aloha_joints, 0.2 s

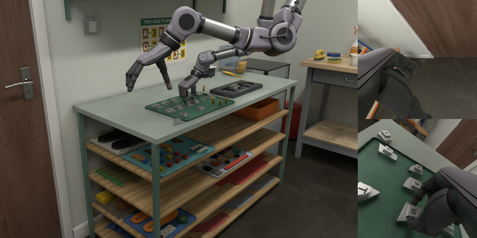R joints -3 3 79 33 -45 -49, 424 -220 879, 4 4 -100, 84 53 6, 9, tips 14 28 124, 22 61 126, 5 44 69, -11 40 61, -27 38 55. L joints 22 22 85 23 -70 -2, 593 425 1133, 0 0 -100, -100 0 0, 96, tips 15 12 123, 26 -105 124, 5 -106 125, -16 -106 122, -40 -102 103. Torso joints 727. Base. Camera 559 1398 1389, -5 -94 -35, -100 5 1
[0.384, 0.393, 1.478, 0.404, -1.223, -0.038, 1.00, 0.015, 0.012, 0.123, 0.026, -0.105, 0.124, 0.005, -0.106, 0.125, -0.016, -0.106, 0.122, -0.040, -0.102, 0.103, -0.054, 0.044, 1.375, 0.576, -0.779, -0.847, 0.10, 0.014, 0.028, 0.124, 0.022, 0.061, 0.126, 0.005, 0.044, 0.069, -0.011, 0.040, 0.061, -0.027, 0.038, 0.055, 0.727, 0.000, 0.000, 0.000]

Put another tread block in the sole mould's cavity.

[0.384, 0.393, 1.478, 0.404, -1.223, -0.038, 1.00, 0.015, 0.012, 0.123, 0.026, -0.105, 0.124, 0.005, -0.106, 0.125, -0.016, -0.106, 0.122, -0.040, -0.102, 0.103, -0.058, 0.045, 1.389, 0.573, -0.785, -0.841, 0.00, 0.016, 0.037, 0.122, 0.021, 0.051, 0.122, 0.005, 0.044, 0.066, -0.011, 0.040, 0.059, -0.027, 0.038, 0.054, 0.727, 0.000, 0.000, 0.000]
